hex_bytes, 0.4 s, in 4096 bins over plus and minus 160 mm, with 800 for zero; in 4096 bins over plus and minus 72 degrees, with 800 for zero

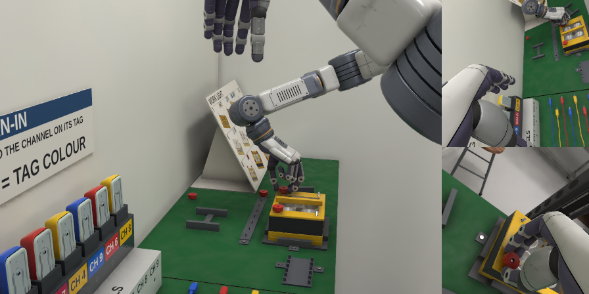R 172 449 1330, 0 100 0, 97 0 -22, 19, tips 15 28 125, 24 60 126, 6 62 126, -10 40 66, -21 39 60. L 36 59 778, 0 100 0, 22 0 -98, 96, tips 15 12 123, 21 -106 124, 4 -106 125, -13 -107 122, -28 -104 102. Base. Camera 538, 0 25 97, 100 -2 0

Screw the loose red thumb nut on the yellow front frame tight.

7FE80A7FD7FE7F79D0FF481A9047B57E97B97E17F477A7D78008007DE8038067DE800800800800800800000800800800800800800800800800800800800800800800800800800
